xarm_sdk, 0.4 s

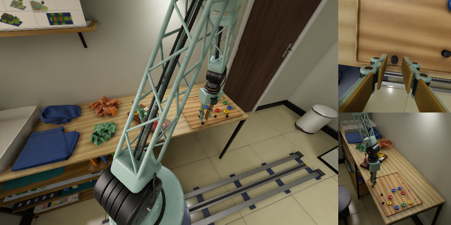R -481 -387 70, 0 0 -100, -100 1 0, 34. Base. Head -108 44. Camera -45 132 727, -22 -69 -69, -95 31 0
arm.set_servo_cartesian([-481.1, -387.2, 70.4, 180.0, 0.1, -90.6])
arm.set_gripper_position(164)
base.move(0.0, 0.0, 0.0)
head.move(-107.9, 43.9)

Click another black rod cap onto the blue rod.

arm.set_servo_cartesian([-481.1, -388.2, 49.1, 180.0, 0.1, -90.6])
